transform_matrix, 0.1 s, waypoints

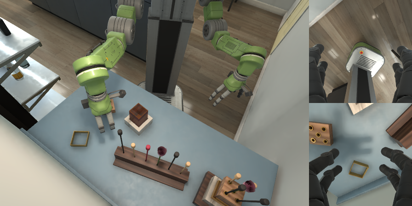R 625 -259 979, 2 -3 -100, 89 45 0, 75, tips 18 -46 146, 18 45 147, -18 45 147, -18 -46 147. L 415 284 906, 0 0 -100, 44 -90 0, 126, tips 18 74 147, 18 -74 147, -18 -74 147, -18 74 147. Base. Camera 944 -91 1580, -56 3 -83, -5 100 7
right matrix: -0.453 0.891 0.017 0.625 0.891 0.453 -0.033 -0.259 -0.037 0.000 -0.999 0.979; gripper: 0.075; thumb: 0.018 -0.046 0.146; index: 0.018 0.045 0.147; middle: -0.018 0.045 0.147; ring: -0.018 -0.046 0.147
left matrix: 0.897 0.441 -0.003 0.415 0.441 -0.897 -0.004 0.284 -0.004 0.003 -1.000 0.906; gripper: 0.126; thumb: 0.018 0.074 0.147; index: 0.018 -0.074 0.147; middle: -0.018 -0.074 0.147; ring: -0.018 0.074 0.147
base: 0.000 0.000 0.000

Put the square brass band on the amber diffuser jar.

right matrix: -0.299 0.954 0.025 0.643 0.952 0.300 -0.063 -0.305 -0.067 0.005 -0.998 0.958; index: 0.018 0.046 0.147; middle: -0.018 0.046 0.147
left matrix: 0.898 0.440 0.004 0.415 0.440 -0.898 0.001 0.284 0.004 0.001 -1.000 0.906
